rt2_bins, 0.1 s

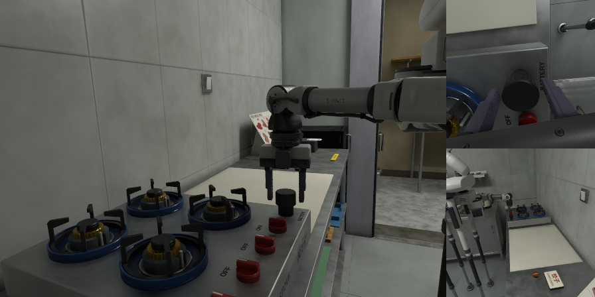R 534 229 137, 0 1 -100, -99 -12 0, 62. Base. Camera 372 864 372, 44 -88 -18, -90 -44 -5

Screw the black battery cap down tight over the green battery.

0 128 128 128 128 127 170 112 128 128 128
